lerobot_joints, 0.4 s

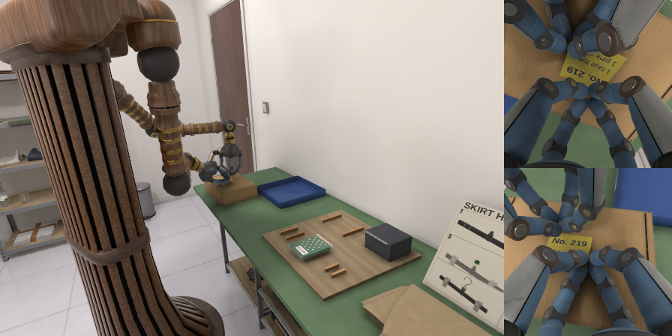R joints -71 7 22 85 -51 -70 -154, 620 99 115, 77 -20 -61, -59 -58 -56, 9, tips 0 -14 178, 15 2 179, 2 14 178, -15 0 178. L joints 29 46 -76 74 48 -92 -4, 698 123 126, -10 -2 -99, -73 68 6, 8, tips 0 15 177, 13 0 176, 0 -13 176, -13 0 175. Torso joints 539. Base. Camera -478 -1098 710, 71 63 -32, 64 -76 -8
{"right_j1.pos": -70.7, "right_j2.pos": 7.2, "right_j3.pos": 22.4, "right_j4.pos": 85.2, "right_j5.pos": -51.4, "right_j6.pos": -69.8, "right_j7.pos": -153.9, "right_grip.pos": 4, "right_thumb_x.pos": 0.0, "right_thumb_y.pos": -14.4, "right_thumb_z.pos": 178.1, "right_index_x.pos": 14.8, "right_index_y.pos": 1.6, "right_index_z.pos": 178.8, "right_middle_x.pos": 1.6, "right_middle_y.pos": 13.9, "right_middle_z.pos": 178.4, "right_ring_x.pos": -14.6, "right_ring_y.pos": -0.1, "right_ring_z.pos": 177.8, "left_j1.pos": 29.4, "left_j2.pos": 45.6, "left_j3.pos": -75.9, "left_j4.pos": 73.7, "left_j5.pos": 48.3, "left_j6.pos": -91.9, "left_j7.pos": -3.6, "left_grip.pos": 4, "left_thumb_x.pos": 0.0, "left_thumb_y.pos": 14.6, "left_thumb_z.pos": 176.6, "left_index_x.pos": 12.5, "left_index_y.pos": 0.3, "left_index_z.pos": 175.6, "left_middle_x.pos": -0.2, "left_middle_y.pos": -12.8, "left_middle_z.pos": 175.9, "left_ring_x.pos": -13.4, "left_ring_y.pos": -0.2, "left_ring_z.pos": 175.5, "t1.pos": 538.9, "forward.pos": 0.0, "left.pos": 0.0, "turn_left.pos": 0.0}

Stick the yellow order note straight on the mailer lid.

{"right_j1.pos": -70.7, "right_j2.pos": 7.2, "right_j3.pos": 22.4, "right_j4.pos": 85.1, "right_j5.pos": -51.4, "right_j6.pos": -69.8, "right_j7.pos": -153.9, "right_grip.pos": 4, "right_thumb_x.pos": 0.0, "right_thumb_y.pos": -13.7, "right_thumb_z.pos": 177.9, "right_index_x.pos": 13.9, "right_index_y.pos": 2.2, "right_index_z.pos": 178.4, "right_middle_x.pos": 1.5, "right_middle_y.pos": 13.6, "right_middle_z.pos": 177.7, "right_ring_x.pos": -14.6, "right_ring_y.pos": 0.9, "right_ring_z.pos": 177.8, "left_j1.pos": 26.9, "left_j2.pos": 45.8, "left_j3.pos": -72.7, "left_j4.pos": 68.3, "left_j5.pos": 51.6, "left_j6.pos": -94.4, "left_j7.pos": 0.1, "left_grip.pos": 1, "left_thumb_x.pos": 0.0, "left_thumb_y.pos": 10.8, "left_thumb_z.pos": 175.5, "left_index_x.pos": 7.6, "left_index_y.pos": 0.3, "left_index_z.pos": 173.6, "left_middle_x.pos": -0.2, "left_middle_y.pos": -7.3, "left_middle_z.pos": 173.9, "left_ring_x.pos": -9.4, "left_ring_y.pos": -0.1, "left_ring_z.pos": 173.7, "t1.pos": 538.9, "forward.pos": -0.2, "left.pos": 0.0, "turn_left.pos": 0.0}
